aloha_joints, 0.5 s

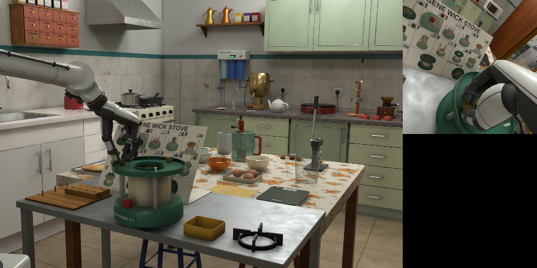R joints 41 -20 121 -15 45 -6, 427 -301 200, 4 -3 -100, 71 -70 5, 17, tips 17 46 177, 34 83 179, 9 84 178, -14 61 79, -31 60 72. Torso joints 359. Base. Camera -887 -675 483, 98 9 -15, 9 -100 1
[0.715, -0.348, 2.115, -0.265, 0.786, -0.104, 0.12, 0.017, 0.046, 0.177, 0.034, 0.083, 0.179, 0.009, 0.084, 0.178, -0.014, 0.061, 0.079, -0.031, 0.060, 0.072, 0.359, 0.000, 0.000, 0.000]

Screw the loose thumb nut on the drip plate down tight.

[0.845, -0.308, 2.070, 0.132, 0.878, -0.823, 0.20, 0.020, 0.042, 0.176, 0.034, 0.091, 0.178, 0.009, 0.090, 0.178, -0.014, 0.057, 0.084, -0.031, 0.058, 0.076, 0.359, 0.000, 0.000, 0.000]
